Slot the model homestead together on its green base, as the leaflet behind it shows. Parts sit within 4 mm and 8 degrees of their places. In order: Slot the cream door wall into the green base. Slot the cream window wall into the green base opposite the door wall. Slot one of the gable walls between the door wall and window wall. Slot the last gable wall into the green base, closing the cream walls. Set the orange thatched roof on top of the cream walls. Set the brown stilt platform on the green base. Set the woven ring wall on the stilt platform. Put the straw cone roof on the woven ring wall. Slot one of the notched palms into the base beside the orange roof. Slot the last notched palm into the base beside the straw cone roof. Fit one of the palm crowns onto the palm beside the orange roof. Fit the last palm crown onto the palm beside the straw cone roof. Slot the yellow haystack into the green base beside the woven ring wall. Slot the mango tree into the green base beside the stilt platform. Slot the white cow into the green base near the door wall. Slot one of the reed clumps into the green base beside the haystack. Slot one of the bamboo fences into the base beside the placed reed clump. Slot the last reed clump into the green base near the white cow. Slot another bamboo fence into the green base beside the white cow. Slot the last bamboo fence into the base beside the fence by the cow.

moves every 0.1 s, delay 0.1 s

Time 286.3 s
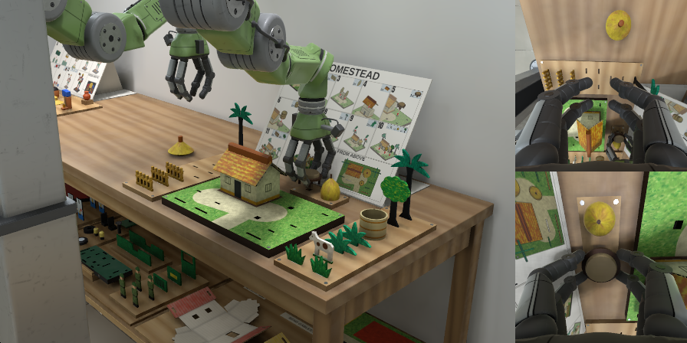C520 R530624573500600500427500432043t518470646i518529647m482529646r482471646e497540506 L460587616500600500573500569024t519520647i518480647m482480647r482520646e420544552

R496475465
R492484461
R487496460
R481508461
R477515465500500501500
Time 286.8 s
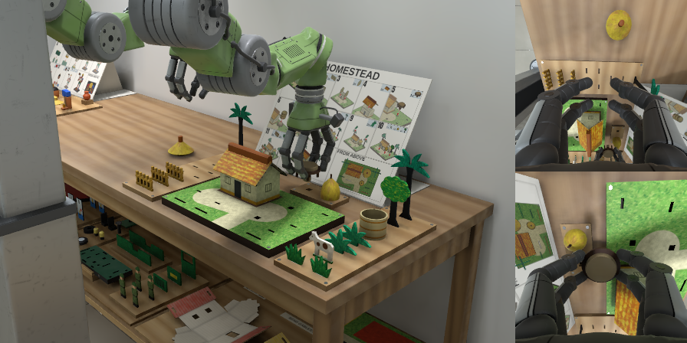C520 R527615556501600501427501432043t518470646i518529647m482529646r482471646e490546488 L460587615500600500573500569024t519520647i518480647m482480647r482520646e420544552

R479516474
R486513483
R493509491
R497506497
hold
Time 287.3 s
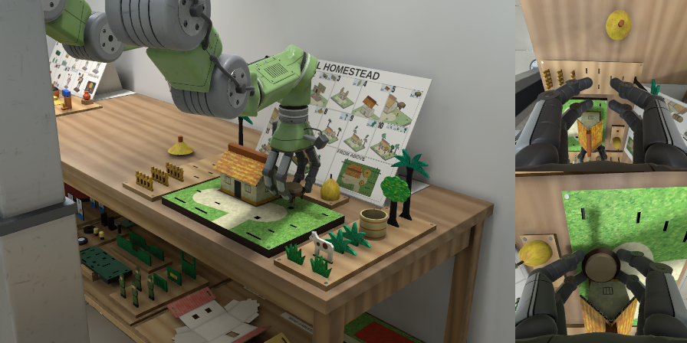C520 R518621544500600501427500432043t518470646i518529647m482529646r482471646e483551475 L460587615500600500573500569024t519520647i518480647m482480647r482520646e420544552

hold
hold
hold
R499501499499500499500
R500504499
R500504499
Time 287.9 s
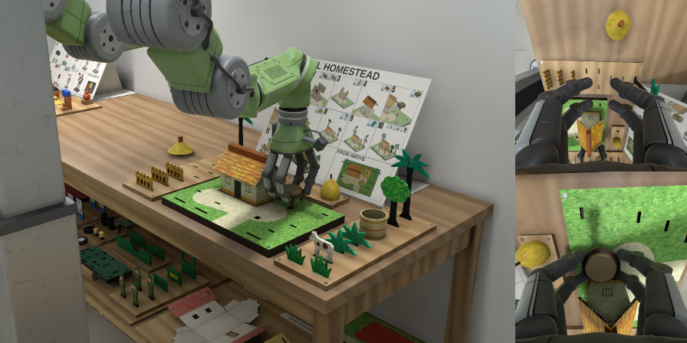C520 R518622544500600500427500432043t518470646i518529647m482529646r482471646e483551476 L460587615500600500573500569024t519520647i518480647m482480647r482520646e420544552

R500503499
R499503499
R499503499
R499504499
R500504499
